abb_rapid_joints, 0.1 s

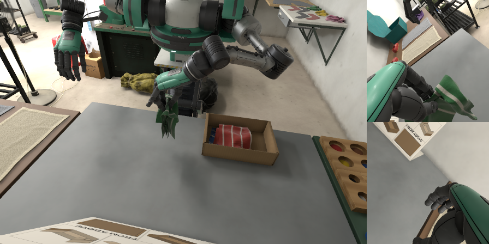R joints 33 109 -22 134 84 -43 32, 441 -294 1013, 10 2 -99, 97 23 11, 61, tips 15 9 124, 21 84 125, 4 84 125, -12 85 121, -28 87 109. L joints 78 35 -58 90 101 -74 -42, 519 32 992, 2 -13 -99, -2 99 -13, 4, tips 15 -33 125, 21 -52 126, 4 -52 126, -12 -47 122, -28 -90 109. Torso joints 229. Base. Camera 1024 159 1357, -76 -10 -65, -17 98 5
T_ROB_R: MoveAbsJ [33.5,109.0,-21.6,133.7,84.4,-42.7,31.9], vmax, fine, tool0;
T_ROB_R: g_MoveTo 60.5;
T_ROB_R: Set_thumb [15.0,8.8,124.1];
T_ROB_R: Set_index [21.4,84.4,125.4];
T_ROB_R: Set_middle [4.1,84.3,125.4];
T_ROB_R: Set_ring [-12.3,84.8,121.5];
T_ROB_R: Set_little [-27.8,87.1,109.1];
T_ROB_L: MoveAbsJ [78.0,35.4,-58.0,89.5,101.4,-74.4,-41.6], vmax, fine, tool0;
T_ROB_L: g_MoveTo 3.7;
T_ROB_L: Set_thumb [14.8,-33.1,125.2];
T_ROB_L: Set_index [20.6,-52.0,126.1];
T_ROB_L: Set_middle [4.3,-51.6,125.9];
T_ROB_L: Set_ring [-12.5,-47.0,122.1];
T_ROB_L: Set_little [-27.6,-90.3,108.8];
Set_torso [228.9];
Set_base [0.0,0.0,0.0];

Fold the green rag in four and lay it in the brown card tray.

T_ROB_R: MoveAbsJ [33.5,109.1,-21.6,133.7,84.4,-42.6,31.9], vmax, fine, tool0;
T_ROB_R: Set_thumb [15.1,8.9,124.1];
T_ROB_R: Set_middle [4.1,84.4,125.4];
T_ROB_R: Set_ring [-12.3,84.9,121.4];
T_ROB_R: Set_little [-27.6,86.5,109.0];
T_ROB_L: MoveAbsJ [76.1,40.2,-55.4,92.8,104.3,-75.8,-43.0], vmax, fine, tool0;
T_ROB_L: g_MoveTo 0.0;
T_ROB_L: Set_thumb [16.6,-51.5,119.4];
T_ROB_L: Set_index [19.8,-40.9,121.8];
T_ROB_L: Set_middle [4.2,-47.3,123.9];
T_ROB_L: Set_ring [-12.5,-47.5,121.8];
T_ROB_L: Set_little [-27.3,-90.5,108.9];
